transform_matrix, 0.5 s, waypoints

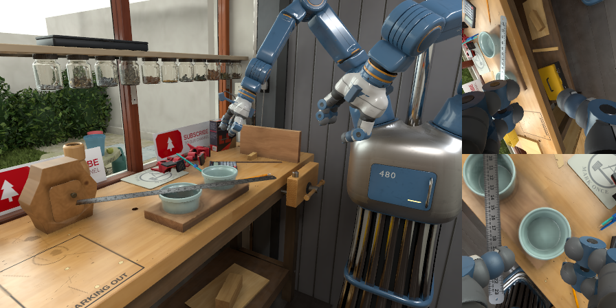R 379 -522 232, 32 -32 -89, -69 -72 1, 46, tips 0 -35 108, 15 33 109, -15 34 109. L 566 -113 320, -18 -51 -84, 27 79 -54, 36, tips 0 30 116, 15 -29 117, -15 -28 117. Camera 1233 47 441, -80 -53 -28, -55 83 0
right matrix: 0.646 -0.694 0.319 0.379 -0.616 -0.720 -0.318 -0.522 0.451 0.009 -0.893 0.232; gripper: 0.046; thumb: 0.000 -0.035 0.108; index: 0.015 0.033 0.109; middle: -0.015 0.034 0.109
left matrix: -0.945 0.274 -0.177 0.566 0.326 0.793 -0.515 -0.113 -0.001 -0.544 -0.839 0.320; gripper: 0.036; thumb: 0.000 0.030 0.116; index: 0.015 -0.029 0.117; middle: -0.015 -0.028 0.117

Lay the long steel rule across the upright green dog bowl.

right matrix: 0.598 -0.724 0.344 0.363 -0.626 -0.689 -0.365 -0.525 0.501 0.003 -0.865 0.243; index: 0.015 0.034 0.109
left matrix: -0.945 0.274 -0.176 0.566 0.326 0.793 -0.515 -0.114 -0.002 -0.544 -0.839 0.320; gripper: 0.037
